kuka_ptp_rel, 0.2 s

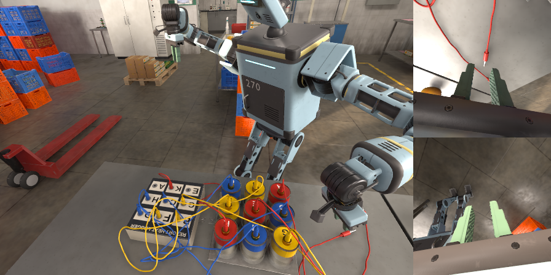R joints 143 75 -94 115 115 -115 46, 329 -386 437, 0 0 -100, 0 -100 0, 26. L joints 59 83 -58 101 80 -100 -7, 309 548 138, -34 15 -93, -42 -91 1, 26. Torso joints 491. Base. Camera 820 614 710, -44 -68 -58, -82 57 -4

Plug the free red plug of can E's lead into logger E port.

R: PTP_REL {A1 -0.18, A2 0.00, A3 -0.12, A4 -0.01, A5 -0.10, A6 0.12, A7 -0.07}
L: PTP_REL {A1 1.26, A2 -4.53, A3 -7.27, A4 -5.95, A5 -1.49, A6 -6.14, A7 3.40}
